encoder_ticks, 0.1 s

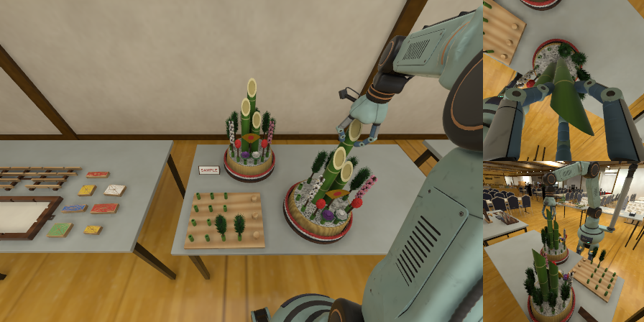R joints 29 15 89 5 68 65, 451 -231 428, 8 0 -100, -9 -100 -1, 36, tips 0 -24 146, 24 14 146, -23 13 146. Torso joints 305. Base. Camera 49 197 817, 67 -11 -73, -16 -99 0
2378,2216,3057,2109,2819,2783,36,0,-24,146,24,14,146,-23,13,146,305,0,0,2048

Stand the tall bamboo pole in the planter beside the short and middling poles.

2377,2218,3064,2109,2811,2783,21,0,-10,140,5,3,138,-5,4,138,305,0,0,2048
